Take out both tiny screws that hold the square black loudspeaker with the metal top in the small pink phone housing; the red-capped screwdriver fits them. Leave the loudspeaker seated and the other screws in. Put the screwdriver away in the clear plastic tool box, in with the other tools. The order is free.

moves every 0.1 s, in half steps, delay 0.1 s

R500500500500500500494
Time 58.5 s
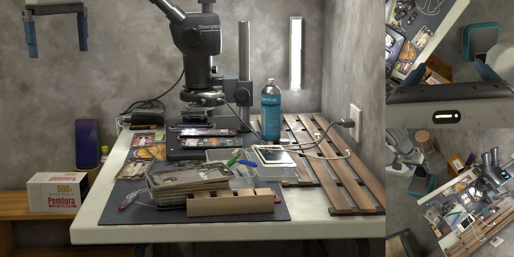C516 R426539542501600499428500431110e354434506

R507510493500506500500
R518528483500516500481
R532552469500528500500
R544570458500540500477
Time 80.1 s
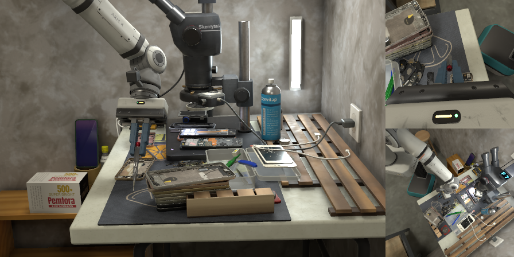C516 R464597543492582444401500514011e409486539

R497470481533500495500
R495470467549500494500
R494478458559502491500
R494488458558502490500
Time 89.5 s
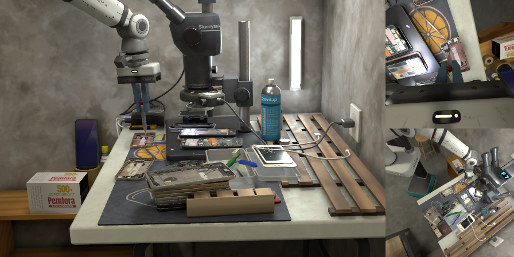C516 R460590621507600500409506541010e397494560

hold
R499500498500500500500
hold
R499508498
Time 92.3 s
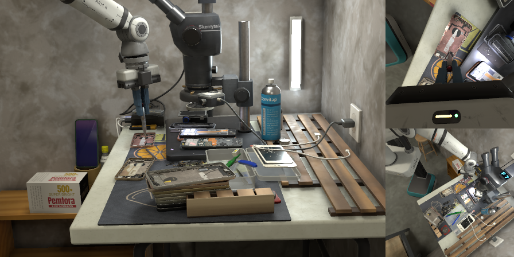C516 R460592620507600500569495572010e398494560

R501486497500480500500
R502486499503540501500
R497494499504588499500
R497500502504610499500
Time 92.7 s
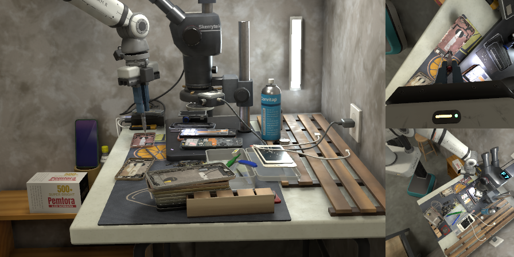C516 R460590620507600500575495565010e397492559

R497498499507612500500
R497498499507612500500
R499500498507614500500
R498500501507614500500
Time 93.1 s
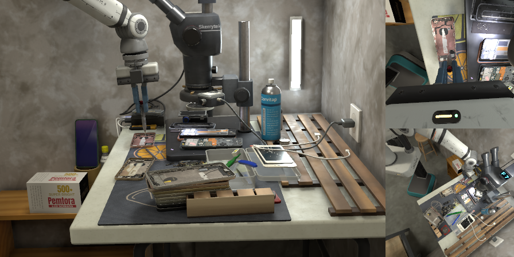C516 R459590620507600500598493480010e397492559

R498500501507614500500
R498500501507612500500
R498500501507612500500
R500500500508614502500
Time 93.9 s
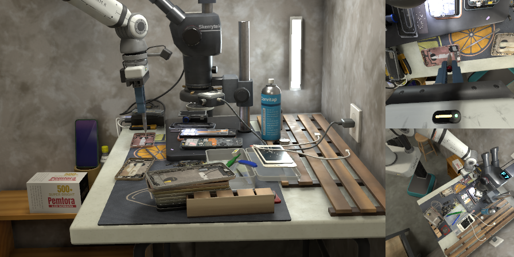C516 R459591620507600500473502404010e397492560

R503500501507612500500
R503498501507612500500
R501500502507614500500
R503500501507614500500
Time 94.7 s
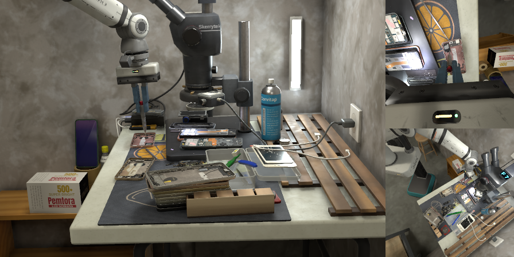C516 R460590620507600500405507531010e397493560

hold
R500500500500504500500
hold
hold
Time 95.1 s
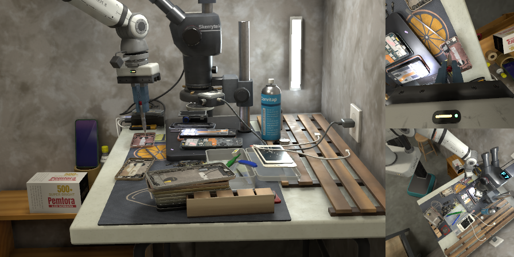C516 R460590621507600500410506542010e397493560

R500508500
R501516502498494501500
R499514503496456501500
R498504501494414499500
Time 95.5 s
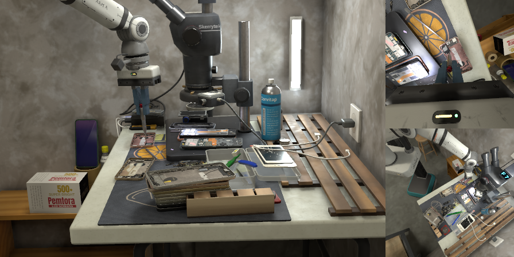C516 R460592621507600499408506538010e398494560

R497504499494390499500
R500502500494386502500
R497502499493384500500
R497504499493384500500
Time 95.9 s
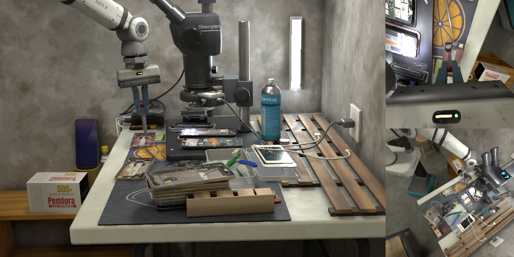C516 R459592621507600500407506464010e397494560

R497502499493386500500
R501502497494386502500
R501502497494386502500
R499502498493386500500
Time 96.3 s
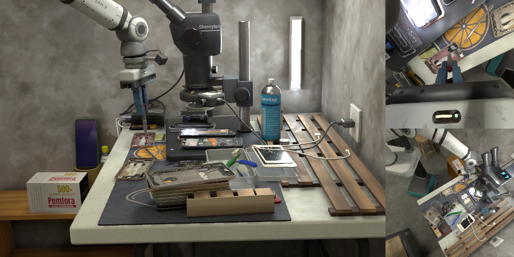C516 R459592620507600500464503407010e397494560

R499504498492386498500
R501502497493386500500
R501502497493386500500
R501504497493386500500
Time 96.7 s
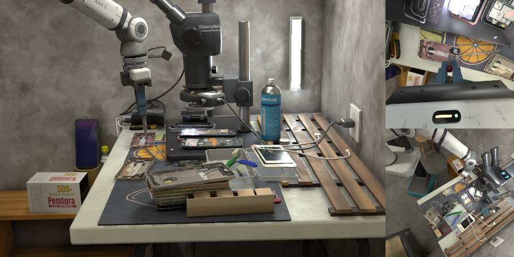C516 R459592620507600500552497415010e397493560

R501502497493386500500
R503502498493386500500
R503502498493386500500
R501504497493386497500
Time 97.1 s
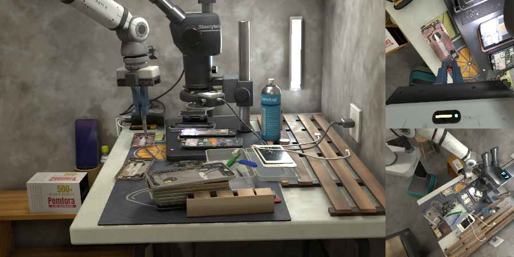C516 R459592620506600500595494470010e397493560

R501504497493386497500
R502502499492386498500
R504502502491386501500
R503502501493394500500
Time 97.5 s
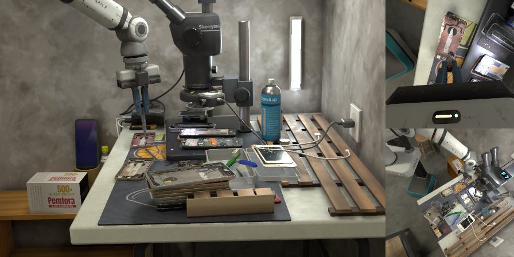C516 R460592620507600500587494549010e397493560

R502494499497432499500
R500486500499482498500
R498486501502542499500
R499494498506586501500
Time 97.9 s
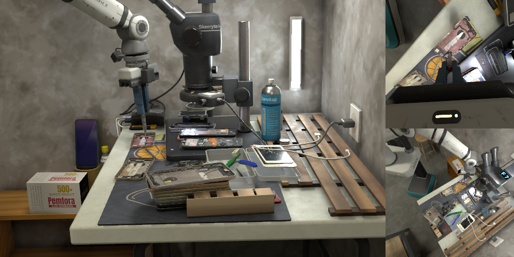C516 R460590620507600500570495571010e397492560

R499500498507608500500
R499500498507612500500
R497498502506612501500
R498498501506614501500
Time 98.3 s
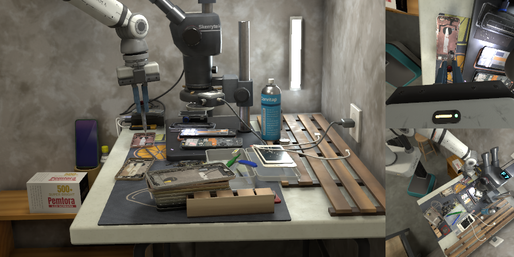C516 R459590620507600500600493500010e397492560

R497500499507614500500
R498500501507614500500
R498500501507614500500
R498500501507614500500
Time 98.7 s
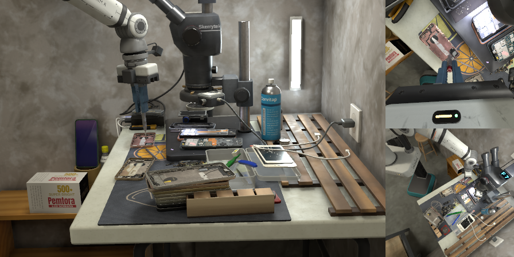C516 R459590620507600499568495427010e397492560

R498500501507612500500
R499498503507612500500
R501500502507614500500
R501500502507614500500
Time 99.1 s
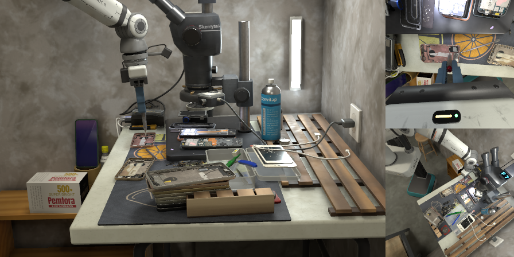C516 R459590620507600499493500400010e397492560

R501500502507614500500
R501500502507614500500
R501500502507612500500
R503498501507612500500
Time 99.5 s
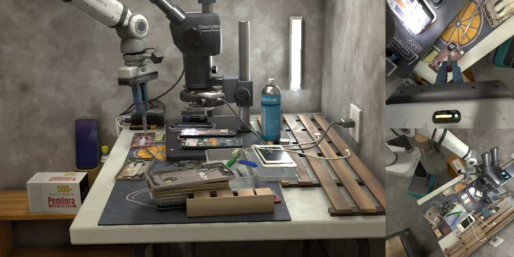C516 R459591621507600500423505436010e397493560

R503498501507614500500
R502500499507614500500
R502500499507614500500
R502498499507606500500
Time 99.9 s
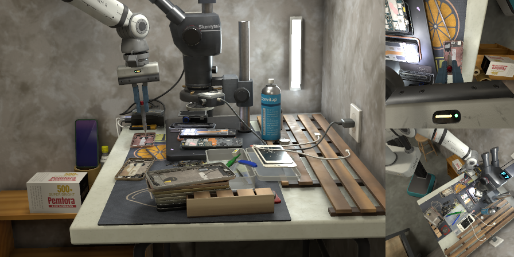C516 R460590621507600500401507513010e397493560

R502498499504568499500
hold
R500500500500504500500
hold
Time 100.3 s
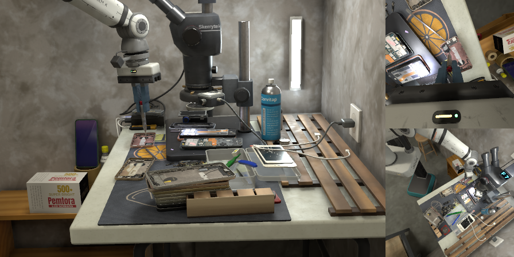C516 R460590621507600500410506542010e397493560

hold
R499508498
R499516498500494500500
R498514501497456499500
R498504501494414499500
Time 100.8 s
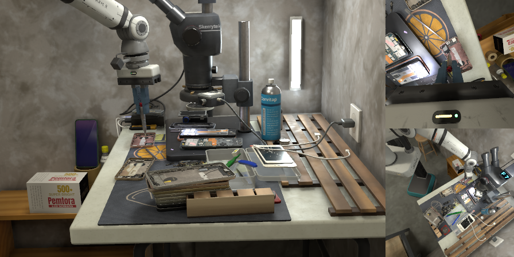C516 R460592620507600500408506538010e398494560

R498504501493390500500
R498504501493386500500
R498504501493386500500
R497504499493386500500
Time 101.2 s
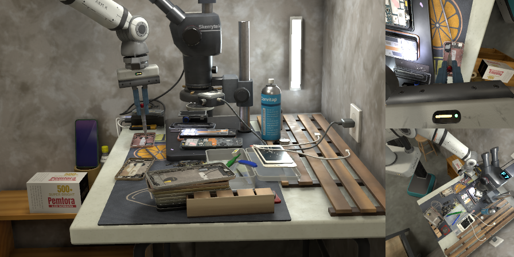C516 R459592621507600500404507473010e397494560

R497504499493386500500
R499504498494386502500
R499504498494384502500
R499504498493384500500
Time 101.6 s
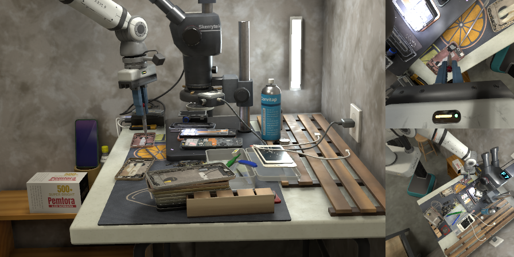C516 R459592620507600500463502407010e397494560

R499504498493386500500
R499504498493386500500
R499504498493386500500
R499504498493386500500
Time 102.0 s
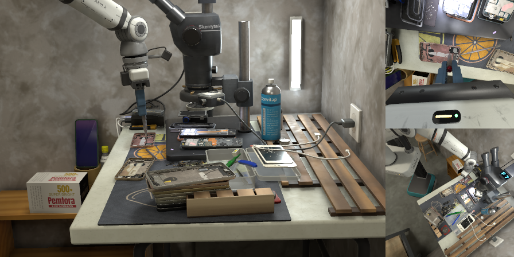C516 R459592620507600500533497406010e397493560

R501504497493386500500
R501504497493384500500
R501504497493384500500
R503504501491386501500
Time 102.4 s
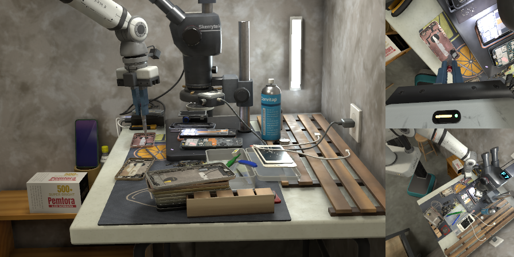C516 R459592620507600500591493460010e397493560

R503504501491386501500
R502504499493386500500
R502504499494386499500
R501502502493394500500
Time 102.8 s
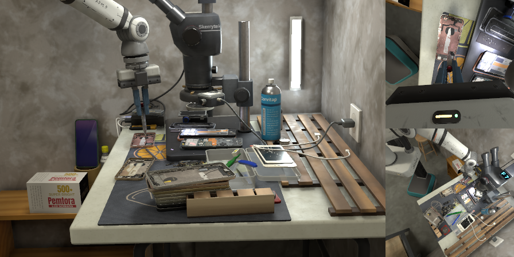C516 R460592620507600500592494540010e398494560

R500494500494430499500
R500486500499478498500
R500486500503540501500
R499494498506588501500
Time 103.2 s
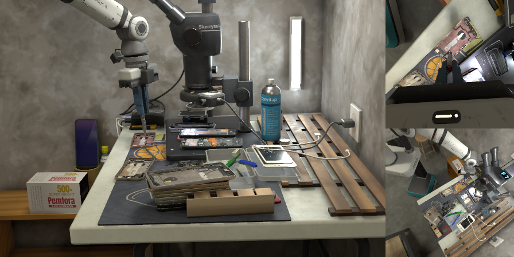C516 R460590620508600500564495577010e397493560

R499502498507608500500
R499498498507612500500
R497498499506612501500
R498500501506614501500
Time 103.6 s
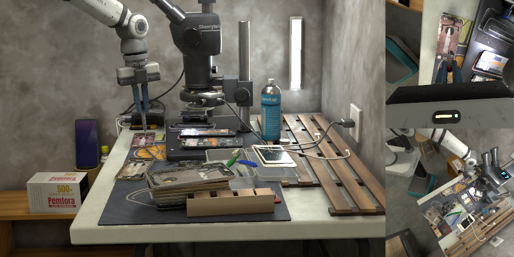C516 R459590620507600500599493510010e397492559

R496502501507614500500
R498500501507614500500
R498498501507612500500
R498500501507612500500
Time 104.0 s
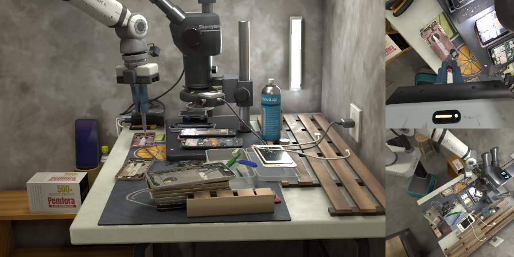C516 R459590620507600500575494434010e397492560

R498500501507614500500
R499500503507614500500
R501500502507614500500
R501500502507614500500
